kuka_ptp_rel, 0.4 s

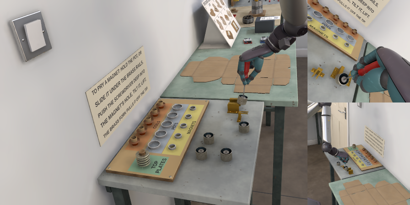R joints 13 59 -38 115 -60 -65 38, 450 -226 100, 17 5 -98, 98 9 18, 0, tips 17 46 122, 25 53 125, 6 46 122, -10 43 56, -22 42 51. Torso joints 789. Base. Camera 242 772 554, 46 -77 -44, -88 -44 -15

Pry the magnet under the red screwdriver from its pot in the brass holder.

PTP_REL {A1 -0.12, A2 -0.03, A3 -0.02, A4 -0.18, A5 -0.10, A6 0.21, A7 0.28}
SET_torso({t1 -0.9})
SET_base({forward -0.3, left 0.1, turn_left -0.04})
